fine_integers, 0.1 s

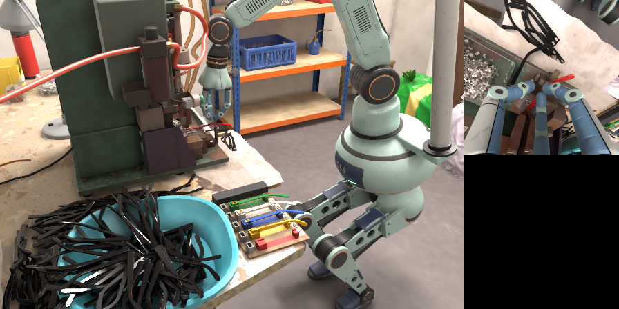R 468 -120 102, 13 -1 -99, 1 100 0, 11, tips 0 -21 147, 9 5 147, -8 4 146. Base. Camera 848 926 593, -34 -80 -49, -92 40 -3
46794,-11967,10226,181,30077,-78,1124,0,-2123,14657,894,481,14685,-842,435,14591,0,0,0

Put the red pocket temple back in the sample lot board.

47264,-10459,10266,177,30073,-12,1055,0,-2132,14656,889,466,14686,-773,436,14590,-10,8,0
